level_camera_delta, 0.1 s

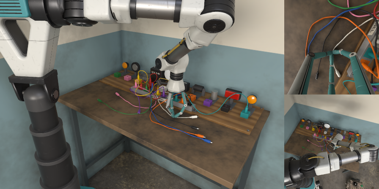R 150 594 927, -1 100 1, 75 0 67, 0, tips 0 0 199, 6 5 200, -7 5 198. Base. Camera 608, -1 46 89, 100 1 0

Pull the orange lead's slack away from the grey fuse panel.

R499503496498499500501t500510496i486489494m509495496 B500500500
